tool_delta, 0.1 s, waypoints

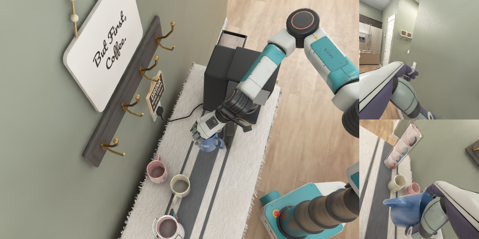R 48 1032 415, -8 98 16, -86 2 -52, 74, tips 14 3 123, 21 96 121, 3 89 123, -12 89 120, -28 89 104. L 111 701 -39, -75 53 40, 58 23 78, 93, tips 15 10 122, 21 -103 119, 4 -105 123, -13 -106 119, -28 -101 98. Camera 1292, -5 90 42, 100 5 0

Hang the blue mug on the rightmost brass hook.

R449468436513521543484t503547488i499486502m501480497r500500500l500501499 L500500500
